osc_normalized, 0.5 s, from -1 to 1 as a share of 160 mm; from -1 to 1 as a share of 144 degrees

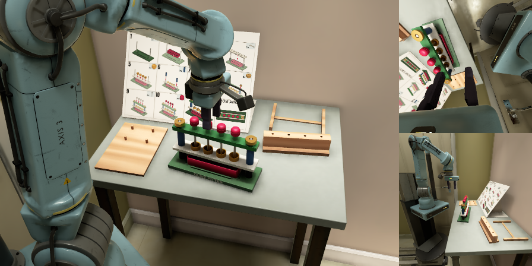R 400 25 258, 0 0 -100, -92 -39 0, 40. Base. Camera -27 -457 736, 50 60 -62, 75 -66 -3

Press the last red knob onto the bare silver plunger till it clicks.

done
